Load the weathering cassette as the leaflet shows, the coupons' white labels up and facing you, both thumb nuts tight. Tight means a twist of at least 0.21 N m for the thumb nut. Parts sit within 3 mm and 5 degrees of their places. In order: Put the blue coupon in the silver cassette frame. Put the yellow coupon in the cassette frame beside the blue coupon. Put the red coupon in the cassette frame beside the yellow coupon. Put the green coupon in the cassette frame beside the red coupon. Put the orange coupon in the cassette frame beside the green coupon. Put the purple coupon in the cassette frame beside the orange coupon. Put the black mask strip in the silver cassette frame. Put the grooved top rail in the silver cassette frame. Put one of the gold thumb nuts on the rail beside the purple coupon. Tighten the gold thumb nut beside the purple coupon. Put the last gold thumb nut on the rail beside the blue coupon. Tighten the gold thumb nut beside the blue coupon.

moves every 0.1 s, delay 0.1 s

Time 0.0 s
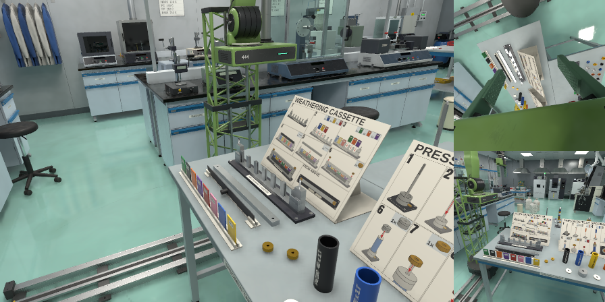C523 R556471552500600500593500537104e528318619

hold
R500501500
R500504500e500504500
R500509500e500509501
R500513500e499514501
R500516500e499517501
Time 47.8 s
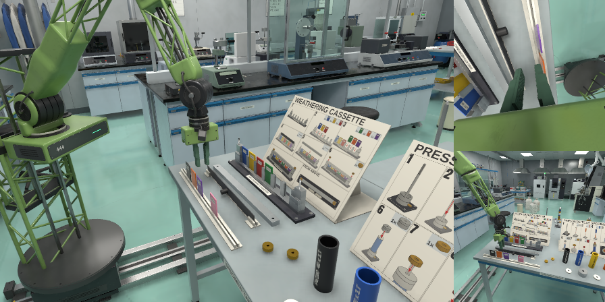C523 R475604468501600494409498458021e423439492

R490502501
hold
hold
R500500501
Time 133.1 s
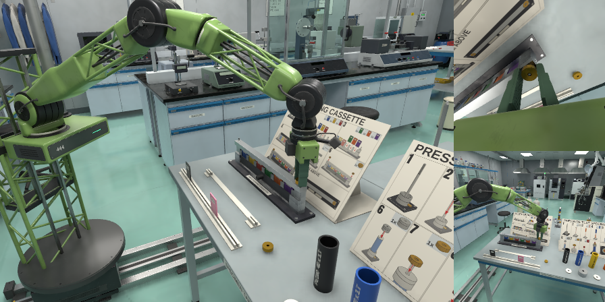C523 R549600428500600500505500400027e454490472

hold
hold
hold
hold
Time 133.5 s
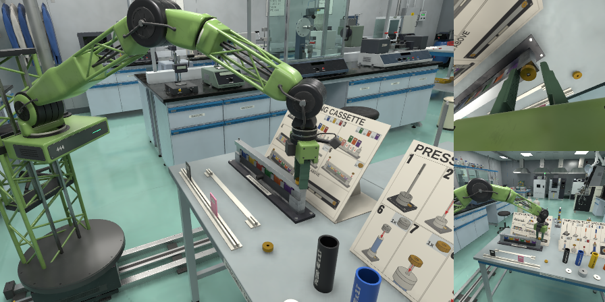C523 R549600428500600500504500400042e453490472

R500497500
R500493500500500500504
R499485500
R499480499500498500500
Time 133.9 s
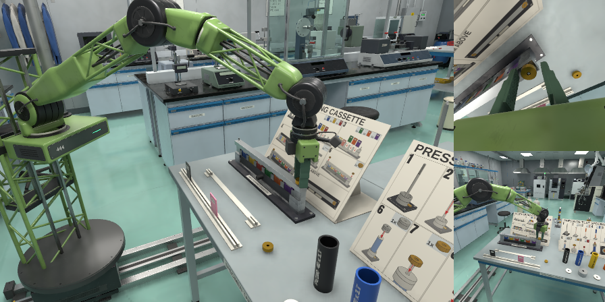C523 R550599428500600500504500400042e453490472

R494481493500494500500
R488487484500489500500
R480496474501482500500
R474503467501475500500
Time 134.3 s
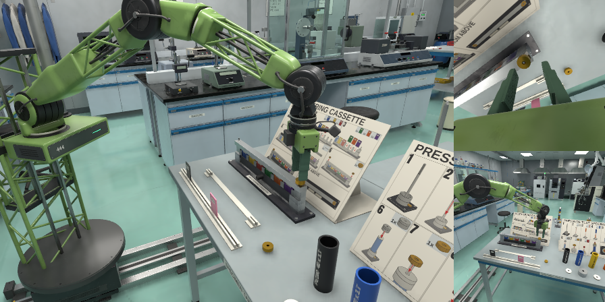C523 R547591424500600499513499401046e450485471

R471507461500472500500
R470507460500471500500
R469512460500471500500
R470518461500472500500
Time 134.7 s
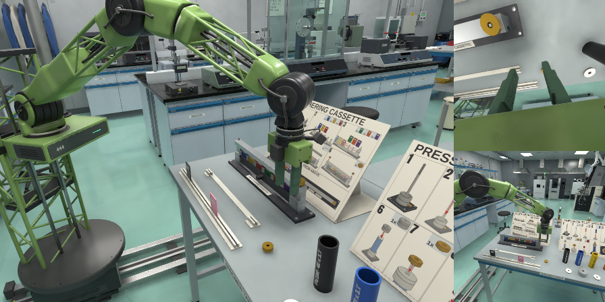C523 R535593408500600500552500414046e443483461

R475527468500476500500
R481535475499482500500
R489536486499489500500
R496531494
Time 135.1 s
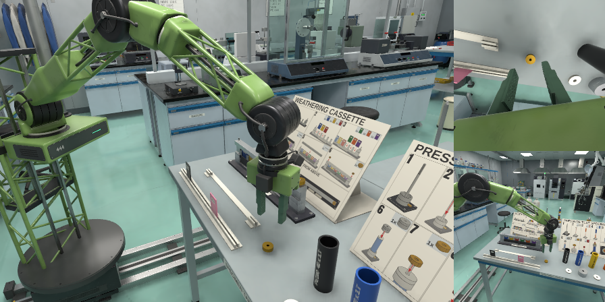C523 R524605393500600500579500438046e439487450

R500520498500499500500
R500511500
hold
hold
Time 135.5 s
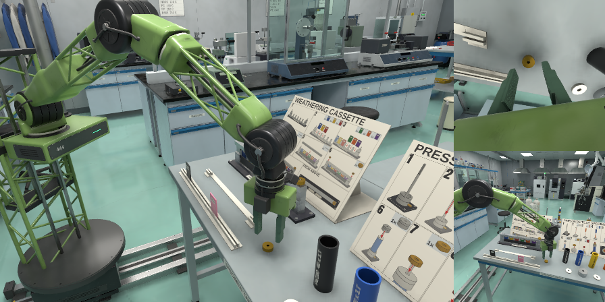C523 R522615392500600500581500442046e441492448

hold
R500500500
R500501500
R500505500
R500512500
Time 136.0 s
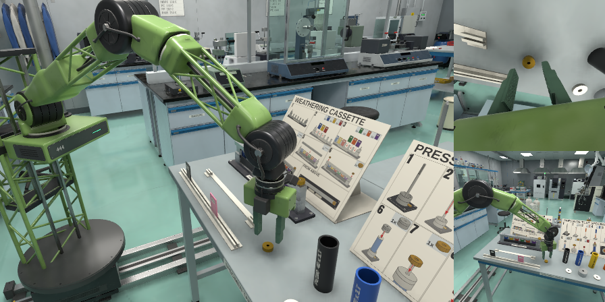C523 R522615392500600500581500442046e441492448

R500520501
R500524501
R500519501
R500511500
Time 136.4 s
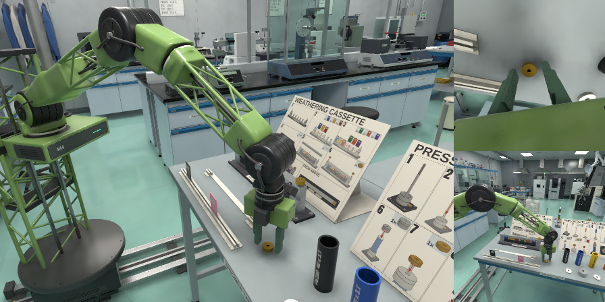C523 R522624392500600500581500442046e442497447

R500503500
R500501500
R500500500500500500460
R500500500500500500460
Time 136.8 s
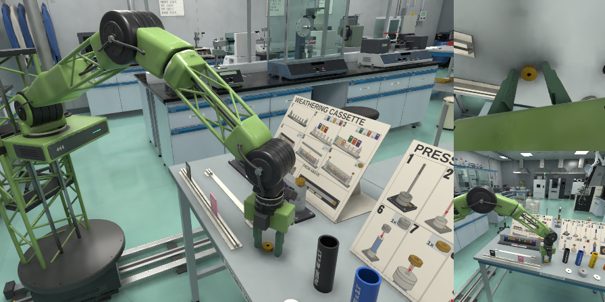C523 R523626392500600500581500442046e443498447

R500500500500500500460
R500500500500500500466
hold
hold
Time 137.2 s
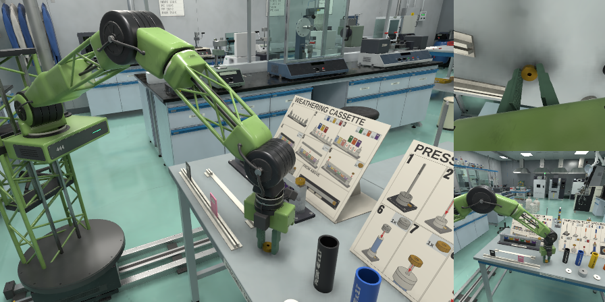C523 R523626392500600500581500442027e443499447

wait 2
R500495500
R500487500
R500473500
R500460501
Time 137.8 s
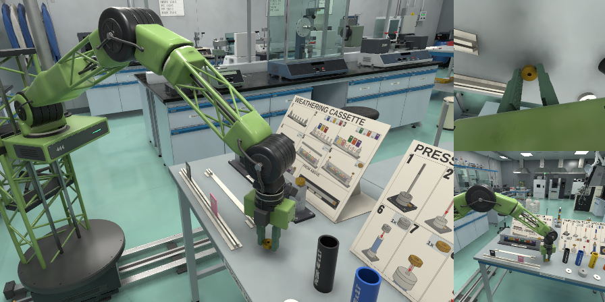C523 R523622392500600500581500442027e443497447

R500452502500498500500
R500451505500494500500
R499458513501484500500
R498467522501474500500
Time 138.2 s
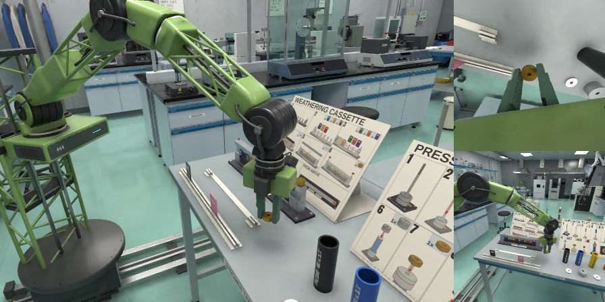C523 R522601394501600500585499448027e438485450

R497481529500467500500
R497492532500463500500
R497498533500461500500
R497499534500461500500
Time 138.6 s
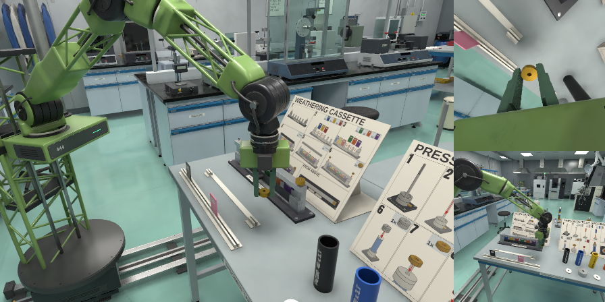C523 R521594407501600500600499498027e436473458

R497499534500461500500
R497499534500461500500
R497499534500461500500
R497499533500461500500
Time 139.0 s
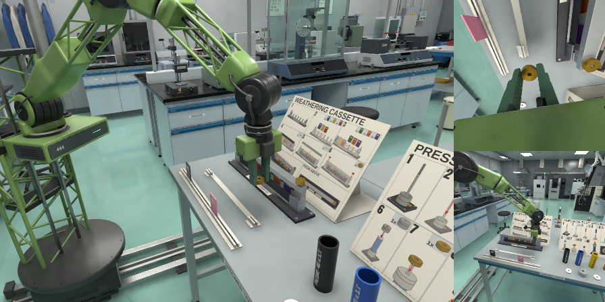C523 R520594422501600500583499555027e436466467

R498499533500460500500
R497499534500460500500
R497499534500461500500
R497498534500461500500
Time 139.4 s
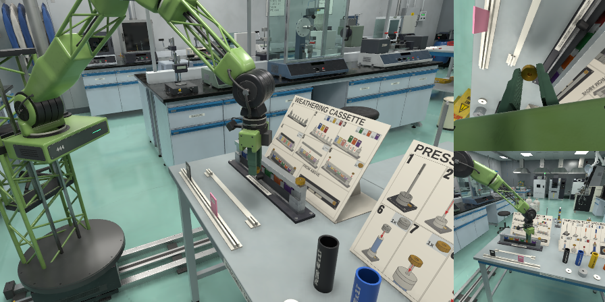C523 R518594437501600500536499593027e436460475

R497499533500461500500
R497500534500461500500
R497498534500461500500
R497498534500461500500
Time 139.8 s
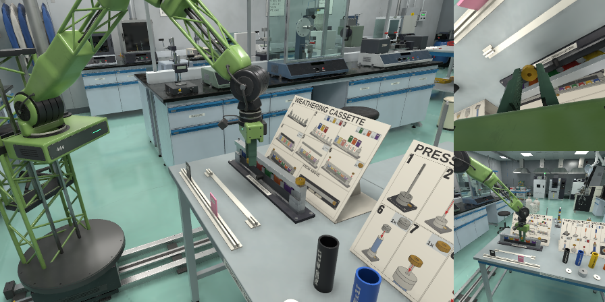C523 R517593452501600501477500597027e435455484

R496500533500461500500
R497500533500461500500
R497498534500461500500
R497498534500460500500
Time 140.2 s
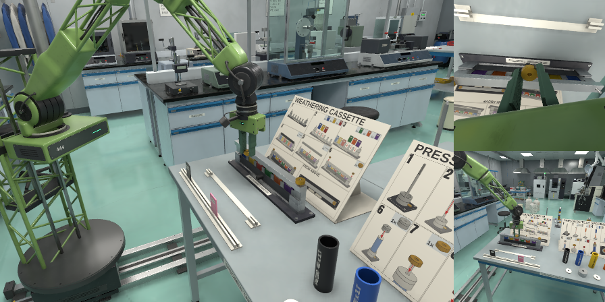C523 R515593467501600501426500567027e435451493

R497499533500460500500
R497500533500461500500
R497499534500461500500
R497498534500461500500
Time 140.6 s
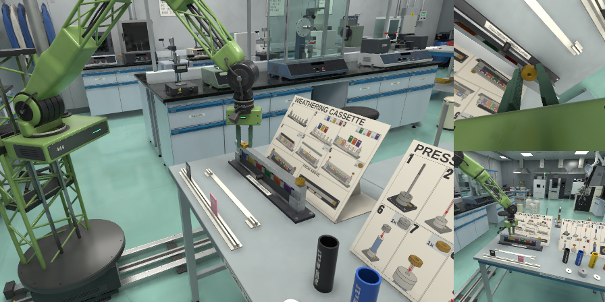C523 R514593482500600501401500512027e435448502

R497499533500461500500
R497500534500461500500
R497499534500461500500
R497499534500461500500
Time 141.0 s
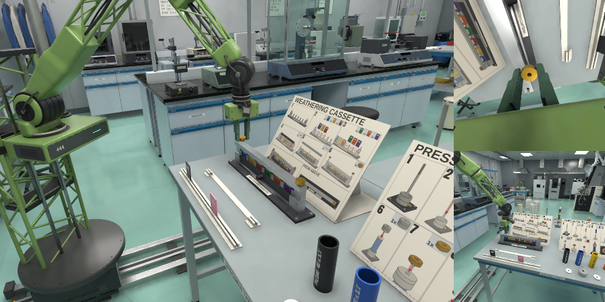C523 R512592497500600500412500453027e435445511

R497499533501461500500
R497500531501463500500
R497502525500470500500
R498505518500479500500
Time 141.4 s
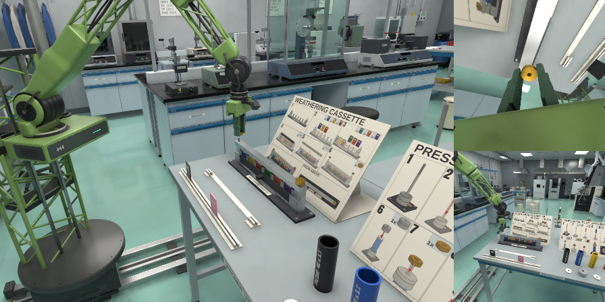C523 R511592511500600501451501413027e435443520

R499506510500489500500
R500506504500496500500
R500505500
hold
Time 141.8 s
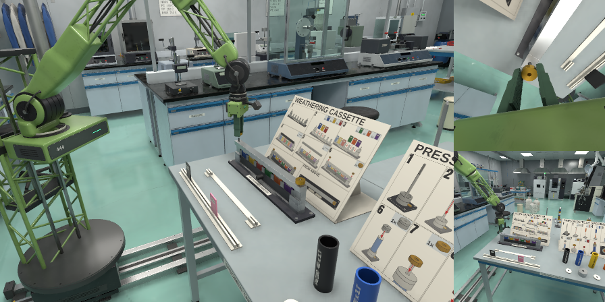C523 R510595515500600500465500406027e436444523

hold
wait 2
R501502500
R501503499
R501504499
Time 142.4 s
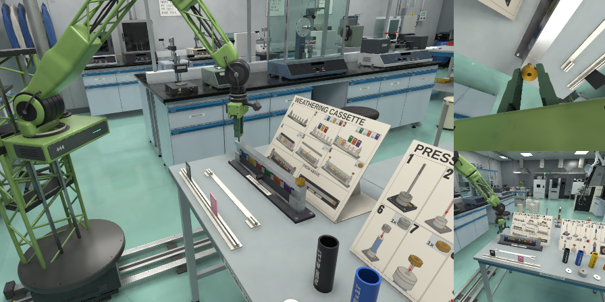C523 R510596515500600500465500406027e436444523

R500505500500500499500
R500507500
R500507500
R500508500
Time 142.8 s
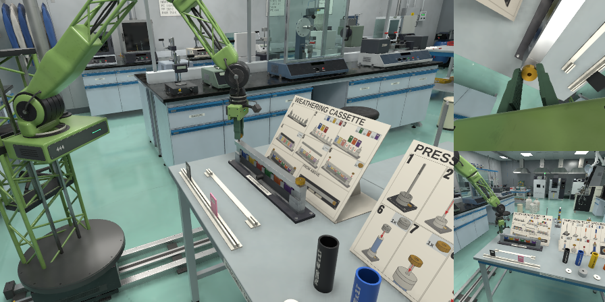C523 R510598515501600500465501406027e437445523

hold
R501501500
hold
hold
R501501499500512500500
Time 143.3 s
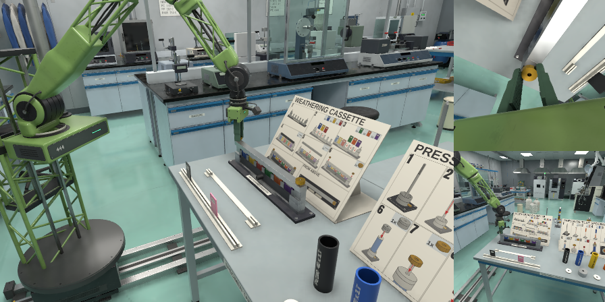C523 R510599515500600500465500406027e438446523

R501501499500524500500
R501501499500532500500
R501501500500537500500
R501501500500539500500
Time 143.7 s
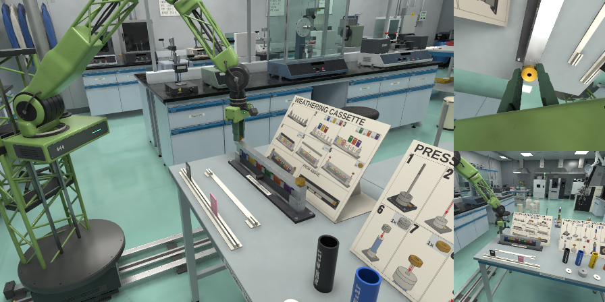C523 R510599515500600500438500422027e438446523

R501501500500539500500
R501501499500539500500
R501501499500539500500
R501501499500539500500
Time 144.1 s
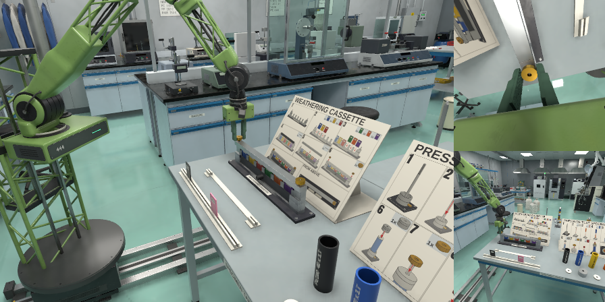C523 R510599515500600500405500470027e438446523

R501501500500540500500
R501501500500540500500
R501501500500539500500
R501501499500539500500
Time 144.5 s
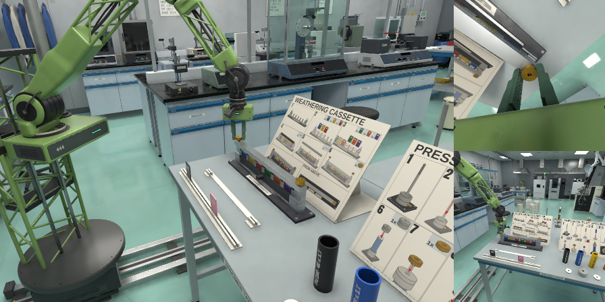C523 R510599515500600500404500529027e438446523

R501501499500539500500
R501501500500539500500
R501501500500540500500
R501501500500540500500
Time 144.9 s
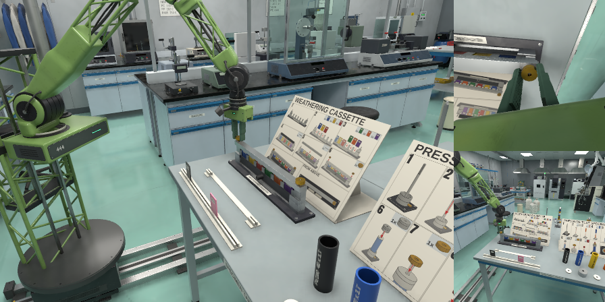C523 R510599515500600500436500577027e438446523

R501501500500539500500
R501501500501539500500
R501501500501540500500
R501501499500540500500
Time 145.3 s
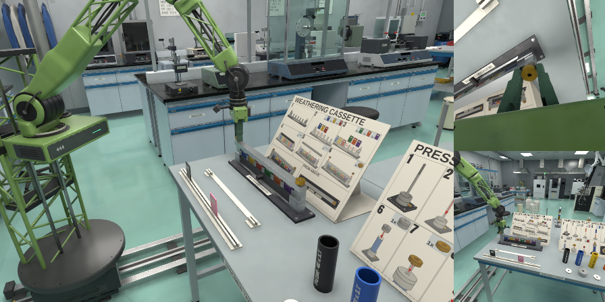C523 R510600515500600500491500600027e438446523

R501501500500539500500
R501501500500539500500
R501501500500539500500
R501501499500539500500
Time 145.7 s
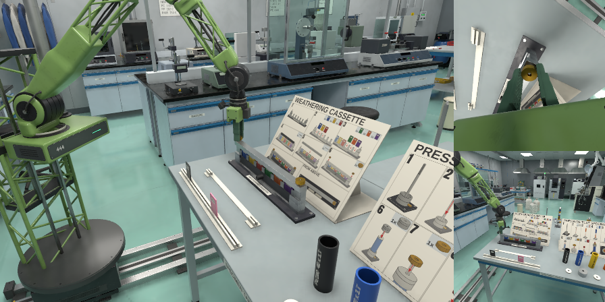C523 R510600515500600500549500587027e438446523

R501501499500540500500
R501501500500540500500
R501501500500539500500
R501501499500539500500
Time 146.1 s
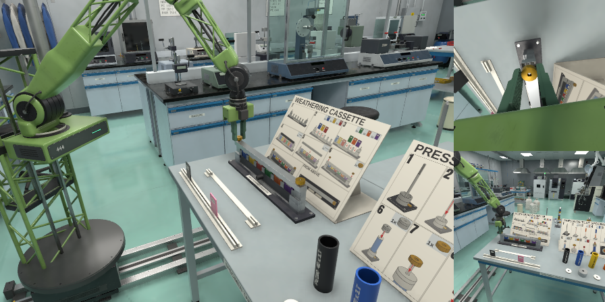C523 R510600515500600500590500544027e438446523

R501501499500540500500
R501501499500540500500
R501501500500539500500
R501501500500539500500
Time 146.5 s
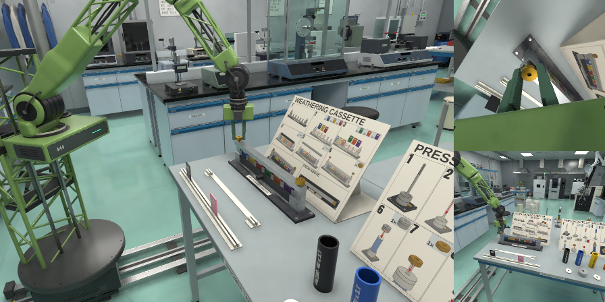C523 R510600515500600500599500486027e438446523

R501501499500539500500
R501501499500539500500
R501501499500540500500
R501501499500540500500
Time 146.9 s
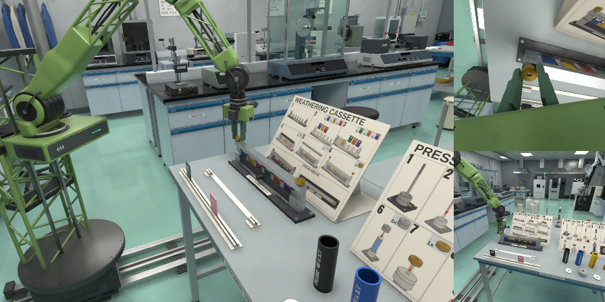C523 R510600515500600500575500433027e438446523

R501501499500538500500
R501501499500534500500
R501501499500528500500
R501501500500517500500
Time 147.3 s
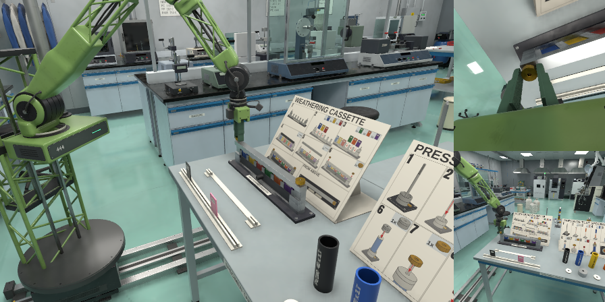C523 R510600515500600500527500404027e438446523

hold
hold
R501501499500489500510
R501501499500476500509
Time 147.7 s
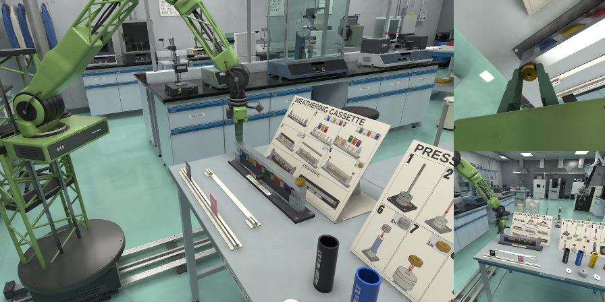C523 R510600515500600500513500401027e438446523

R500501500500468500500
R500499500500463500500
R500499500500461500500
R500500500500461500500
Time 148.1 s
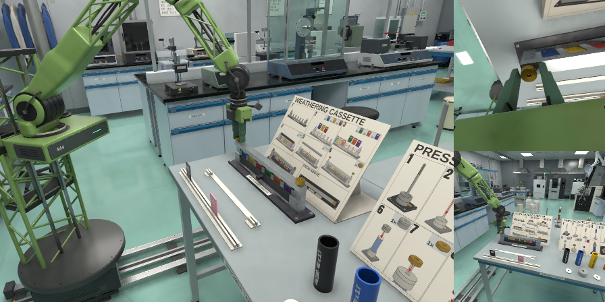C523 R510600514500600500556500417036e438447523

R500500501500461500500
R500500500500461500500
R500500500500461500500
R499500500500462500500
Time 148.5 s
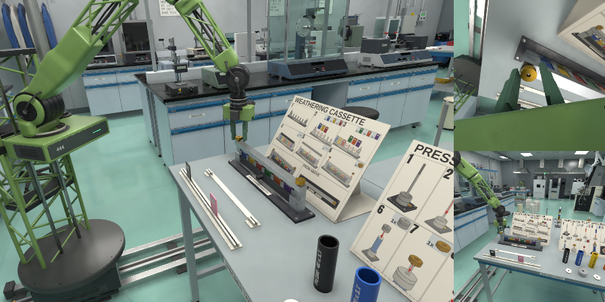C523 R510600515500600500593500463036e438446523

R499500500500462500500
R500500500500461500500
R500500500500461500500
R500500500500461500500
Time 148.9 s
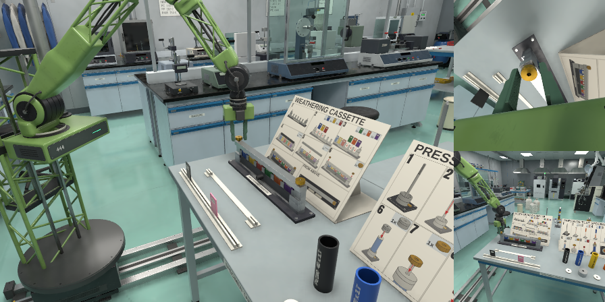C523 R510600515500600500598500522036e438446523

R500500500500461500500
R500500500500461500500
R500500500500461500500
R500500500500461500500
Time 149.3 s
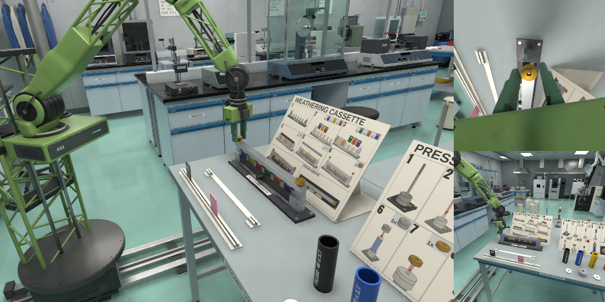C523 R510600515501600500568500573036e438446523

R500500500500461500500
R500500500500461500500
R500500499500461500500
R500500500500462500500
